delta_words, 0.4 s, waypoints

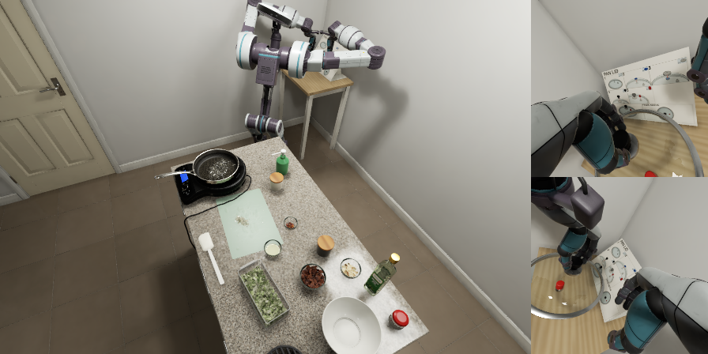R 544 976 2344, -1 100 0, 30 0 95, 52, tips 21 22 153, 33 95 155, 9 94 154. L 409 1009 2487, 0 100 1, -42 1 -91, 32, tips 21 -29 153, 34 -82 155, 9 -81 154. Base. Camera 2128, 1 73 68, 100 -1 0

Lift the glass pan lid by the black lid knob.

R left 7 up 83 away 55 cw 12 close 1t500500500 L left 89 up 82 away 83 ccw 1 close 15t503470491i497517495m499514494 B500500500
